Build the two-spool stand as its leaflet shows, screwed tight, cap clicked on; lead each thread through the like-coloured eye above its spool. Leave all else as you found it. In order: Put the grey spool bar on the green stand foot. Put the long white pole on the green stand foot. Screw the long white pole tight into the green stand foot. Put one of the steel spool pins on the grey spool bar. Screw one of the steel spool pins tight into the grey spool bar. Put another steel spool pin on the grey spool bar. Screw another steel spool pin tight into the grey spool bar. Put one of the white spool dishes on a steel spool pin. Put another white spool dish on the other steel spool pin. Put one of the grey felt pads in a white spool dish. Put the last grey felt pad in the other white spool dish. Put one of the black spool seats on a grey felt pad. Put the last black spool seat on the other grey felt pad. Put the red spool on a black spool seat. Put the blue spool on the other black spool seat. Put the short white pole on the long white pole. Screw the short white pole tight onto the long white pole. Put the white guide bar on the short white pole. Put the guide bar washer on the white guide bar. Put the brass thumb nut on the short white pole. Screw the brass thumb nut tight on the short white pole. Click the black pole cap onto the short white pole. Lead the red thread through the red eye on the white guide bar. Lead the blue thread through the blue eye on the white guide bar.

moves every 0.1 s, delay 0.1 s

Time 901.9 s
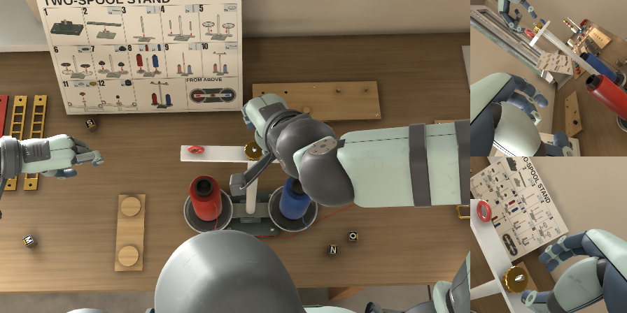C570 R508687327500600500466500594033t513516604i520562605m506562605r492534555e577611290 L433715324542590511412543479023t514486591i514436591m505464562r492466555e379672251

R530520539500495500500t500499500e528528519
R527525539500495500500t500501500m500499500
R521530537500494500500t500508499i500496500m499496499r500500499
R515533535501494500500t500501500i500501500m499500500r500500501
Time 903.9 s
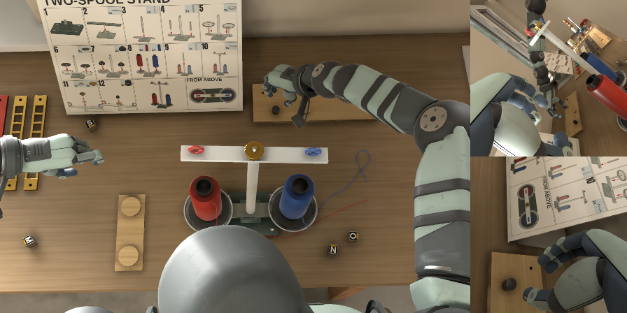C570 R521771382501600498424502565029t513518604i520560605m505560605r492534556e571678322 L434716325541590511412543479023t514486591i514436591m505464562r492466555e379672250

R500510501
hold
R501499498500500500500
hold
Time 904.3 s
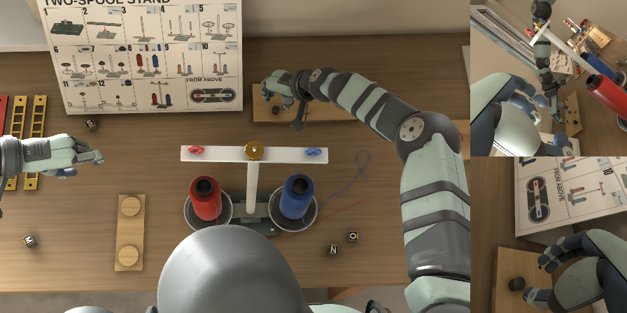C570 R520777383500600499422501563029t513518604i520560605m505560605r492534556e568684321 L434716325541590511412543479023t514486591i514436591m505464562r492466555e379672250

R501500499
R501506499
R501513499
R501517499
R500518499
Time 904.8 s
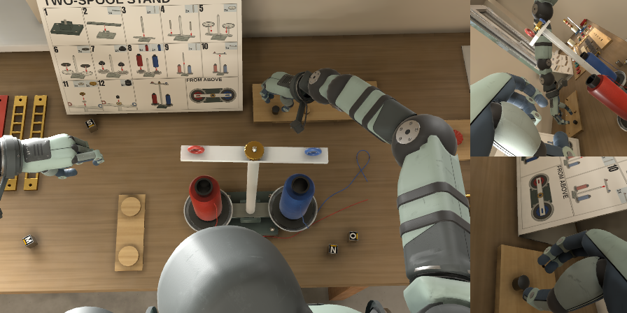C570 R520781384500600499422501563029t513518604i520560605m505560605r492534556e566689321 L434716325541590511412543479023t514486591i514436591m505464562r492466555e379672250

R501516498
R501513498
R501508499
hold
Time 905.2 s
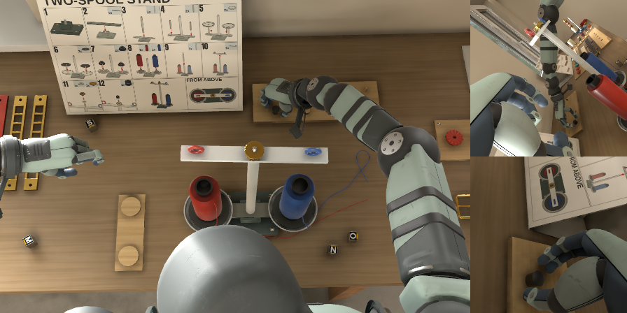C570 R520787383500600499422501563029t513518604i520560605m505560605r492534556e563694319 L434716325541590511412543479023t514486591i514436591m505464562r492466555e379672250

hold
Rt500502500i500499500m500498500
Rt500505500i500495500m500495500
Rt500505500
Rt500505500i500495500m500495500
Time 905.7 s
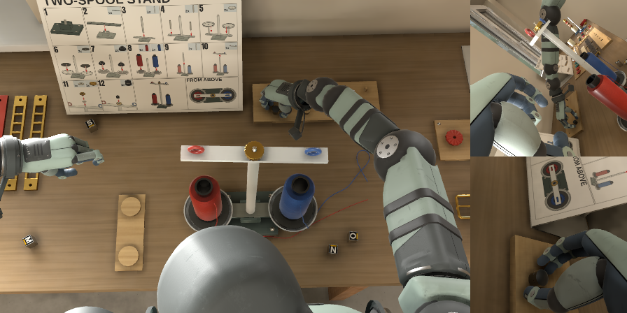C570 R520788384500600499422501563024t513521605i520558605m505557605r492534556e562695319 L434716325541590511412543479023t514486591i514436591m505464562r492466555e379672250

Rt500504500i500495500m500495500
Rt500504500i500495500m500495500
Rt500504500i500495500m500495500
Rt499500500i500495500m500499500
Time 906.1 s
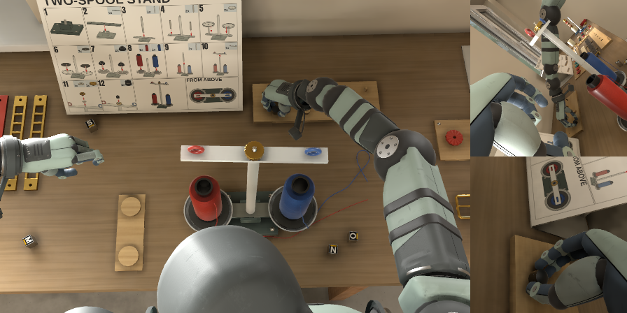C570 R520788384500600499422501563014t513525605i520551605m505552606r492534556e562695319 L434716325541590511412543479023t514486591i514436591m505464562r492466555e379672250

hold
Rt500508498i499497499m500496498r500500499
Rt502517495i499495498m500492497r500500497
hold
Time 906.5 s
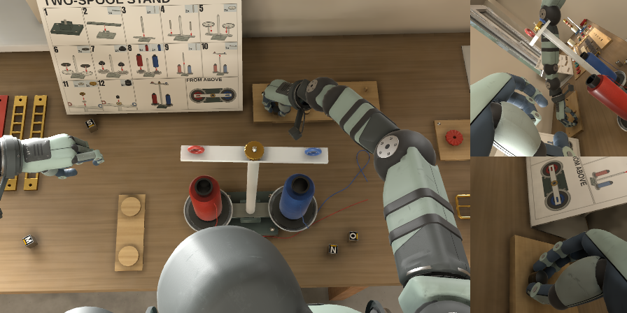C570 R520788384500600499422501563012t512525605i520549606m505551605r492534555e562695319 L434716325541590511412543479023t514486591i514436591m505464562r492466555e379672250

Ri499494498m500492497
Rr500500498
Rr500500498
Rr500500498
hold
Rr500500498
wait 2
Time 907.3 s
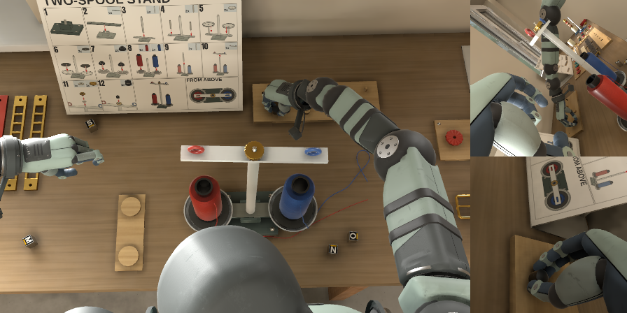C570 R520788384500600499422501563011t513527604i520549605m506551606r492534550e562695319 L434716325541590511412543479023t514486591i514436591m505464562r492466555e379672250

Rr500501498
hold
hold
hold
Rr500501499
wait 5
R501489498
R500478498
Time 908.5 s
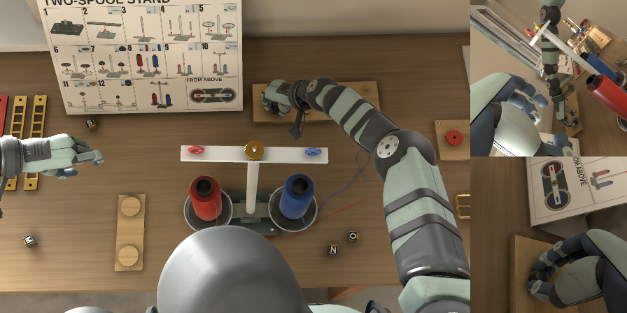C570 R520788383500600499422501563011t513527604i520549605m506551606r492536547e563694319 L434716325541590511412543479023t514486591i514436591m505464562r492466555e379672250

R498467495t502515495i499493497m499491496r500501500e516469507
R494461489t502516495e519465506
R492454484t502517494m499490496e520459504
R489451480t502519493i498492497m500490495e517457501
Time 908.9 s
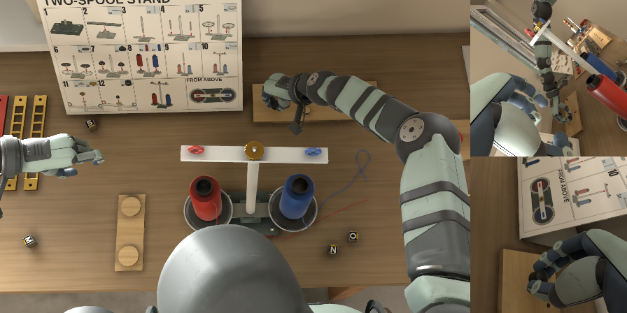C570 R518776382500600499422501563010t513527604i520549605m505551605r492536547e569683322 L434716325541590511412543479023t514486591i514436591m505464562r492466555e379672250

R488448478499498500500t502520492e514457499 Le500498501
R490449478499495500500
R492449478500493500500i498491497m499489495
R493449477500490500500
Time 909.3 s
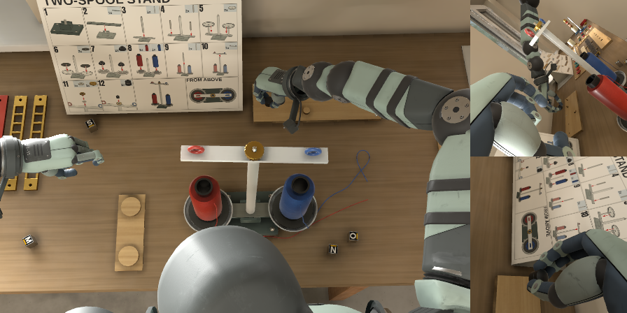C570 R513753372500600499419501559010t514528604i520549605m506551605r492537547e578660320 L434716325542590511412543479023t514486591i514436591m505464562r492466555e379672250

R495448477499487500500
R497449477499486500500e511468488
R497449476500485500500
R497449476500484500500
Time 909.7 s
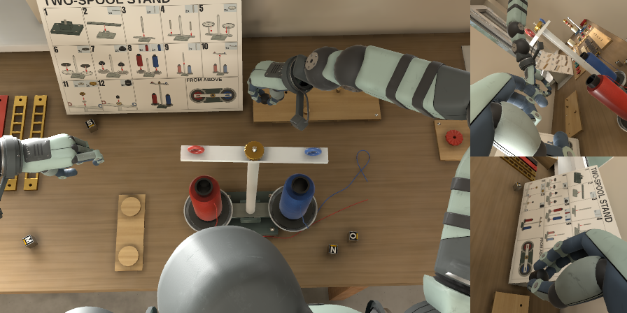C570 R511734364501600499411501546009t514528604i520549605m504551605r492537547e581649317 L434716325542590511412543479023t514486591i514436591m505464562r492466555e379672250

R497448477499484500500
R497449476499484500500t501518493i498490496
R496450473500484500500
R496453470500484500500
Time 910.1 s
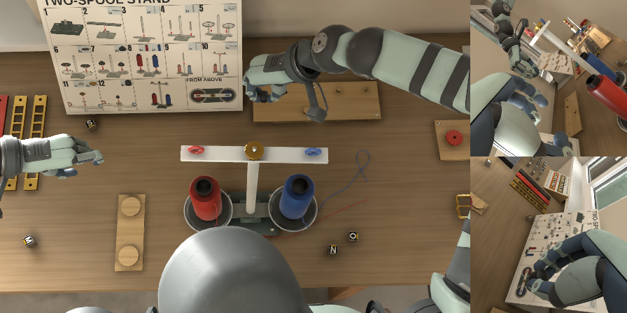C570 R510712355501600499403501524009t514528604i520550605m504551605r492537547e584635310 L434716325542590511412543479023t514486591i514436591m505464562r492466555e379672250

R496456465499484500500e505481484
R496460461499484500500e506484484
R495465457500485500500e506485484
R495469456500486500500
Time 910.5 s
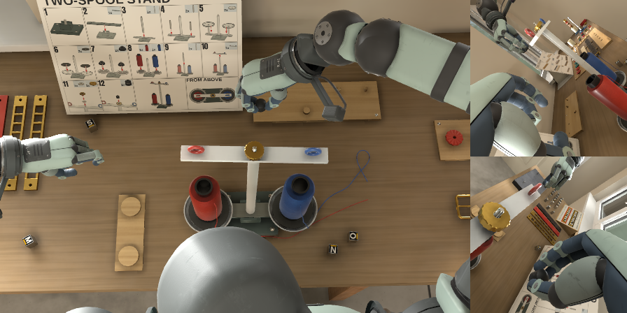C570 R507693341501600499400501501009t514528604i520549605m504551605r492537547e587626302 L434716325542590511412543479023t514486591i514436591m505464562r492466555e379672250

R496475459499487500500
R497483467499489500500
R498498480t500516495i499492497m500491496
R500509492500498500500t499513496i499494498m500492497
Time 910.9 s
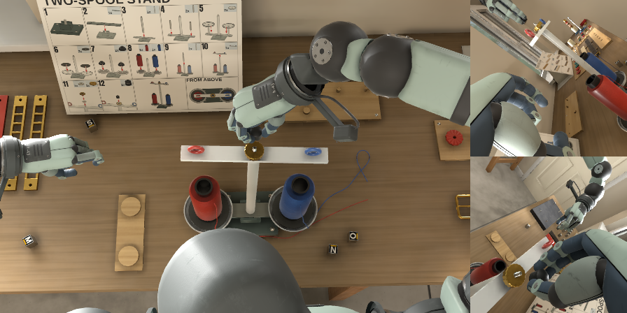C570 R505683324501600499402501482009t514528604i520549605m504551605r492537547e589621296 L434715324541590511412543479023t514486591i514436591m505464562r492466555e379672251

R501510498
hold
hold
hold
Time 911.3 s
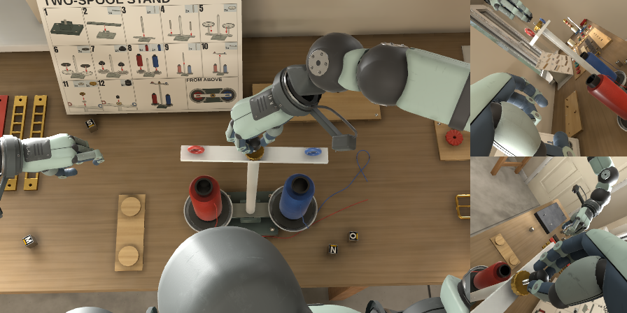C570 R505686323501600499402501481010t513527604i520549605m504551606r492537547e589622296 L434716325541590511412543479023t514486591i514436591m505464562r492466555e379672251

hold
hold
R501500500
R501501500
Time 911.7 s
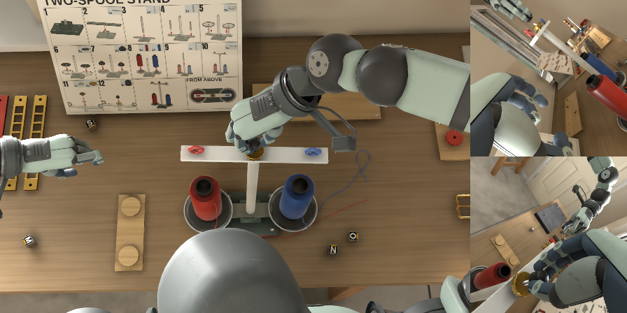C570 R505686322501600499402501481010t513527604i520549605m504551606r492537547e589622296 L434715325541590511412543479023t514486591i514436591m505464562r492466555e379672250

R501502499
R501503499
R501503499
R502503499
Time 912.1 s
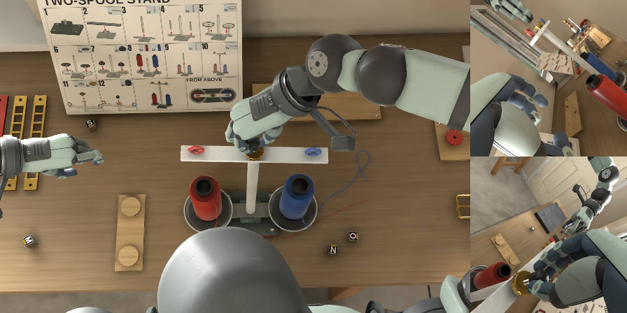C570 R505687323501600499402501481010t513527604i520549605m504551606r492537547e589622297 L434716325541590511412543479023t514486591i514436591m505464562r492466555e379672251

R502503498
R501503499
R501503499
R501503499
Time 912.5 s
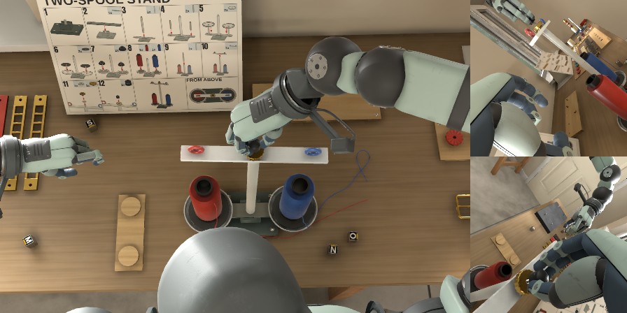C570 R505688323501600499402501481010t513527604i520549605m504551606r492537547e589622297 L434716325541590511412543479023t514486591i514436591m505464562r492466555e379672250

R502503498
R502503498
R501503499
hold
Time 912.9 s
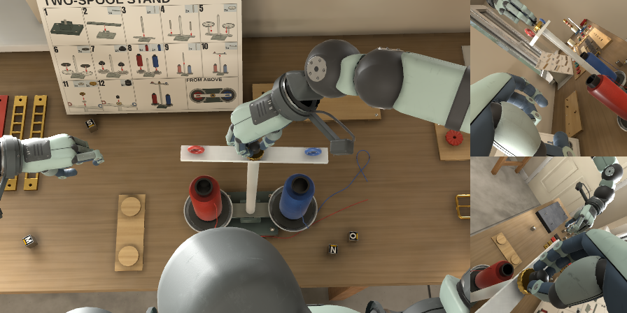C570 R505690323501600499402501481010t513527604i520549605m504551606r492537547e589623298 L434716325541590511412543479023t514486591i514436591m505464562r492466555e379672250

hold
hold
R501500499
R501502499
R501503499
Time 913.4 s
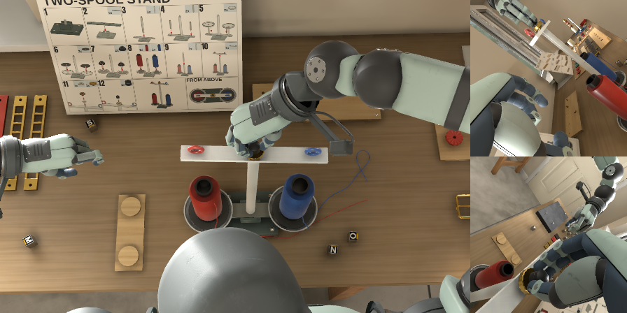C570 R505690323501600499402501481010t513527604i520549605m504551606r492537547e589623298 L434716325541590511412543479023t514486591i514436591m505464562r492466555e379672251

R502504499t501515495i499493498m500491496
R502505499t501517494i498492497m500490495
R501506499t502518493
R501506499t502519493i498492497m500490495
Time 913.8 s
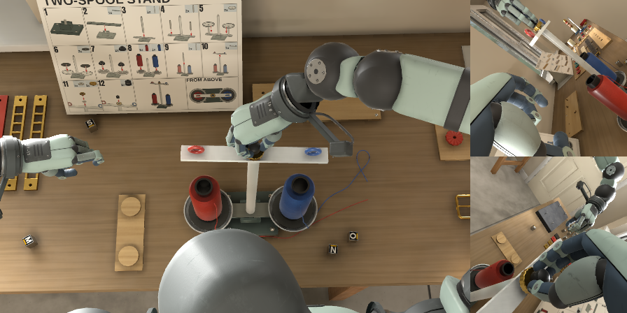C570 R505691323501600499402501481009t513527604i520548605m504550605r492537547e589623298 L434715325541590511412543479023t514486591i514436591m505464562r492466555e379672251

R502507499
R502507499
hold
R501500499500500500500
hold
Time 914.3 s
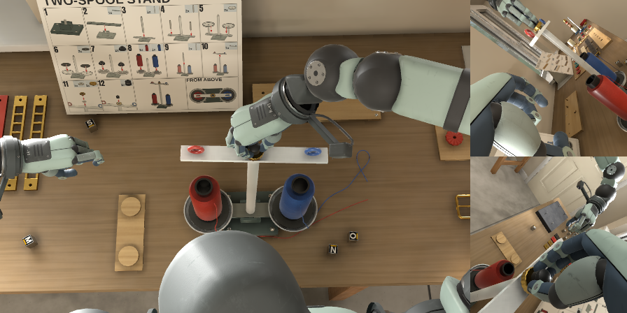C570 R505692322501600500402500481009t513527604i519547605m504549604r492537547e589623298 L434715324541590511412543479023t514486591i514436591m505464562r492466555e379672251

hold
hold
hold
hold
R502500499
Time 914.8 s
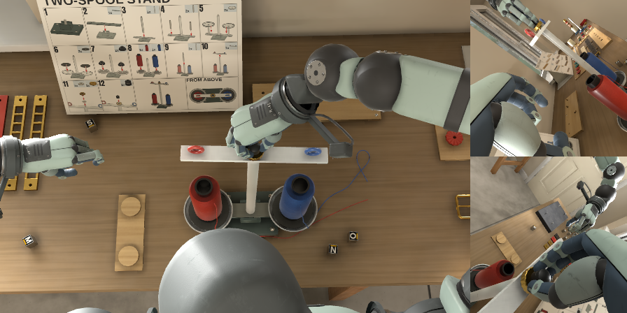C570 R505691323501600500402500481009t513527604i519548605m504549605r492537547e589623298 L434715325541590511412543479023t514486591i514436591m505464562r492466555e379672251

R502499499
R501498499
R501497499
R501496499500500500500
R501500499
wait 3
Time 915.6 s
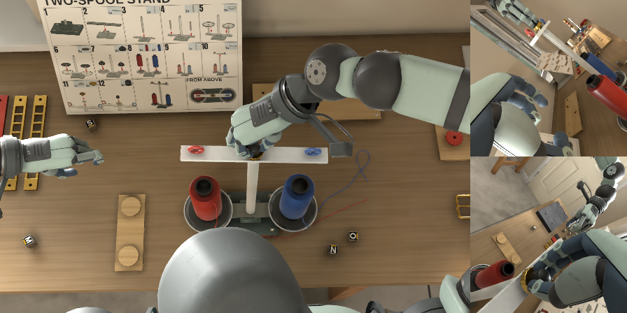C570 R505691323501600499402501481009t513528604i519548605m504550605r492537547e589623298 L434715325541590511412543479023t514486591i514436591m505464562r492466555e379672250

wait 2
Rt500513496i499495498m500494497
Rt500503499i500499499m500498499
Rt500499500i500501500m500501500
hold
Rt500499500i500501500m500501500
Ri500501500m500501500
Rt500497500i500504500m500504500
Rt500493500i500510500m500509500r500499503
Ri500510500m501508500r500498505
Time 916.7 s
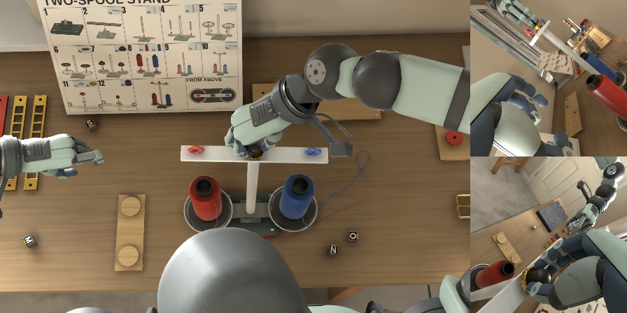C570 R505691323501600499402501481016t513524605i520552605m504553605r492537547e589623298 L434716325541590511412543479023t514486591i514436591m505464562r492466555e379672251

Rt500496500i500506500m501505500r500498505
Rt500499500m501501500r500498505
Rr500499504
hold
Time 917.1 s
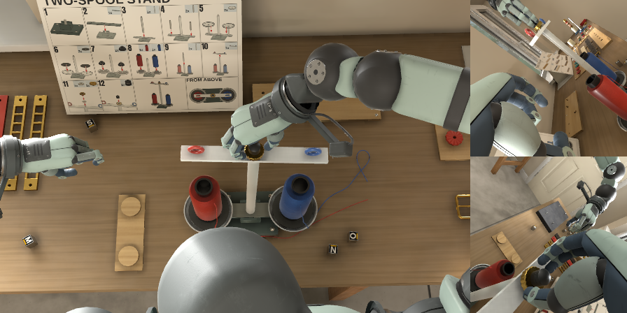C570 R505691323501600499402501481028t513519605i520560605m505560605r492534553e589623298 L434716325541590511412543479023t514486591i514436591m505464562r492466555e379672251

hold
R502489499
R505479499500502500500t500499500m500501500
R517474501500507500500
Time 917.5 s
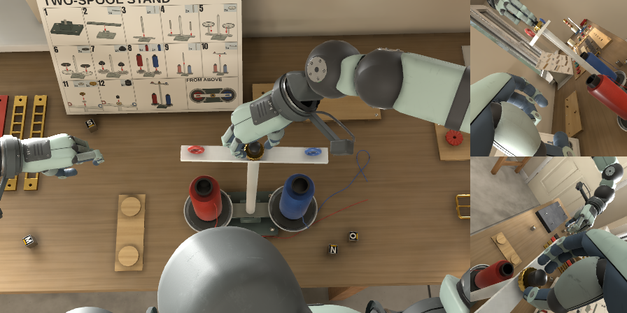C570 R505688323501600499402501481028t513519605i520560605m505560605r492534555e589623298 L434716325541590511412543479023t514486591i514436591m505464562r492466555e379672250

R531475504500513500500
R543481505500517500500
R550489505500518500500
R552500504500516500500
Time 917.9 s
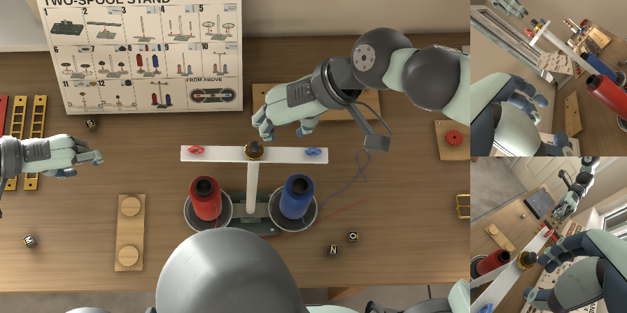C570 R518680325501600499400501501030t513518605i520560605m505561605r492534555e599621288 L434715325542590511412543479023t514486591i514436591m505464562r492466555e379672250

R552510503500514500500
R552515502500513500500e533523477
R552516501500513499500e531527478
R552517500500513499500e529531479
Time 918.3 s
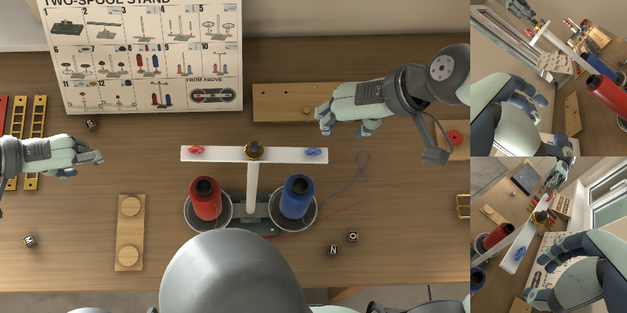C570 R540684326500600499402500521030t513518605i520560605m505561605r492534555e614628277 L434716325541590511412543479023t514486591i514436591m505464562r492466555e379672251

R551519500500513500500e528539482
R549524498500513500500e526544483
R546529497500514499500e522547484
R539532495500514499500
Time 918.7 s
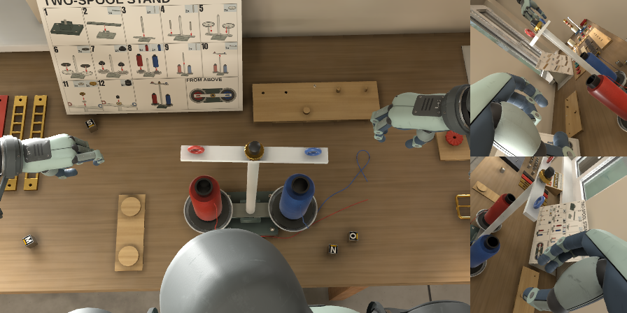C570 R561693326499600499408500540030t513518605i520560605m505561605r492534555e626645268 L434715325541590511412543479023t514486591i514436591m505464562r492466555e379672251

R533533494500512499500
R524526495500509499500
R515518496500506499500
R507508498
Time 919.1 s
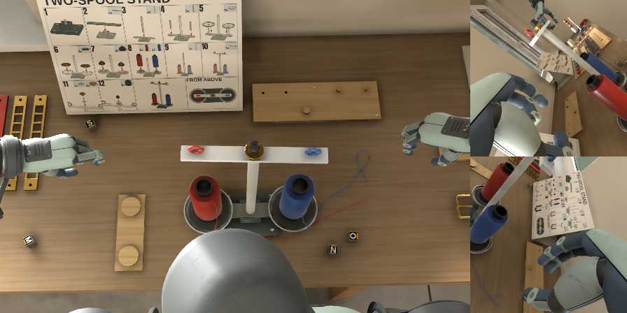C570 R574706324500600499416500555030t513518605i520560605m505561605r492534555e633664260 L434715325541590511412543479023t514486591i514436591m505464562r492466555e379672251

R502503498500501500500
hold
R500499499
B499500500
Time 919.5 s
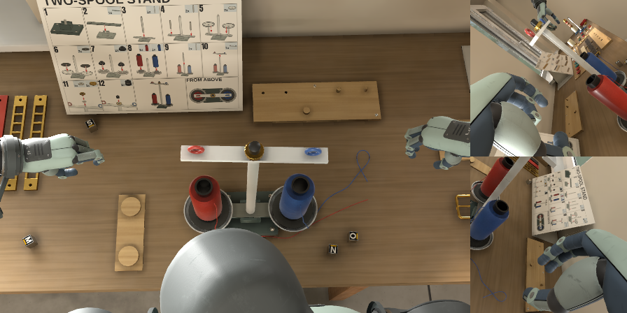C570 R574707324500600499417501555030t513518605i520560605m505561605r492534555e633665259 L434716325541590511412543479023t514486591i514436591m505464562r492466555e379672251

B491500499
B476500498
B460499497
B451499497
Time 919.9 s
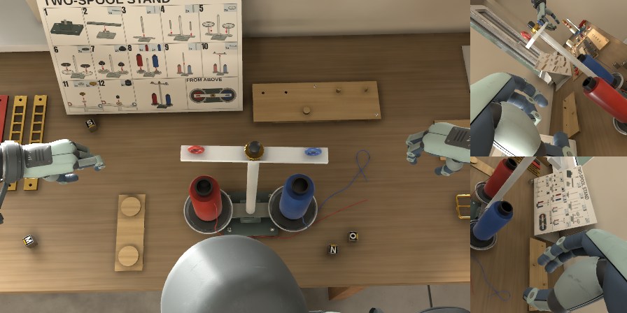C570 R575708317500600498417501556030t513518605i520560605m505561605r492534555e633666249 L434716318542590510412543479023t514486591i514436591m505464562r492466555e379672242

B448499497
B455499497
B468499498
B485500499
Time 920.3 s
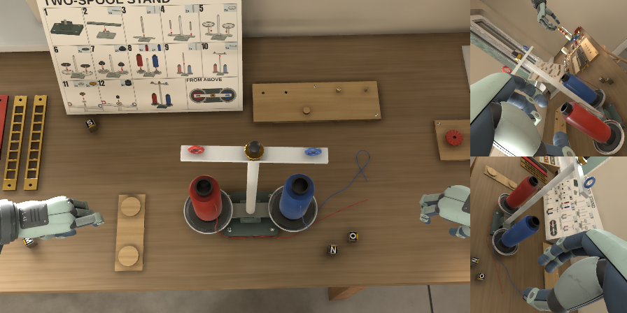C570 R577706293500600500417500556030t513518605i520560605m505561605r492534555e634665230 L436715296541590511412543480023t514486591i514436591m505464562r492466555e381672225

hold
hold
hold
hold
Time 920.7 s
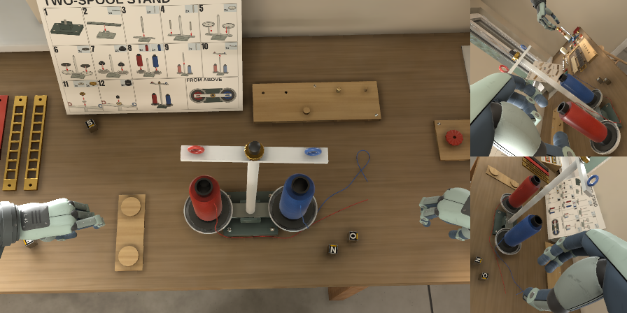C570 R577707296500600498417501556030t513518605i520560605m505561605r492534555e634664229 L436716298542590510412543480023t514486591i514436591m505464562r492466555e380671224

hold
hold
hold
hold
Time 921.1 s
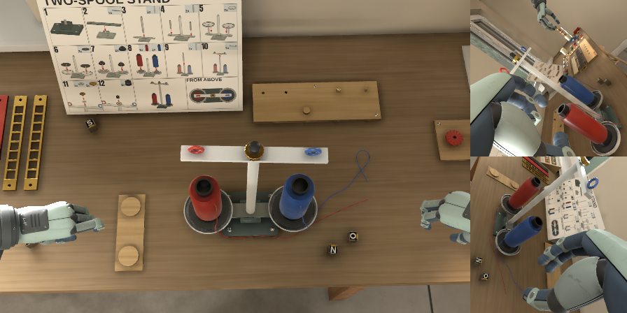C570 R577707294500600499417500556030t513518605i520560605m505561605r492534555e634665229 L436715297542590510412543480023t514486591i514436591m505464562r492466555e380672224

hold
hold
R500500497 L500500497
R500506498e500506501 L500505498e500506501
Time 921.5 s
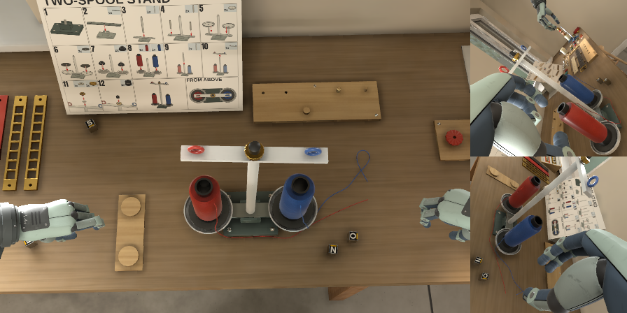C570 R577707295500600499417501556030t513518605i520560605m505561605r492534555e634665229 L436716297542590510412543480023t514486591i514436591m505464562r492466555e380672224

R500514499e500514501 L500514499e500514501
R501521500e500520500 L500521500e500520501
R501526500e500523500 L500526500e500521501
R500525499e500523500 L501525499e500521501
